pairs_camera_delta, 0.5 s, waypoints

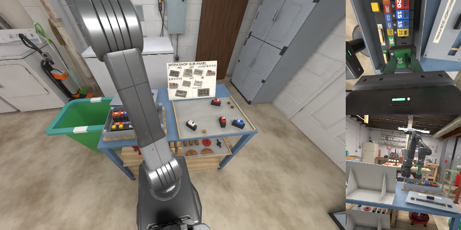R -216 -95 747, 1 67 74, -18 -73 66, 40. Camera 667, 0 -67 -74

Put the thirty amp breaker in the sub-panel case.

position x=-20 y=+22 z=+22 rotation rx=-0.1 ry=+2.1 rz=+2.3 grip=-40
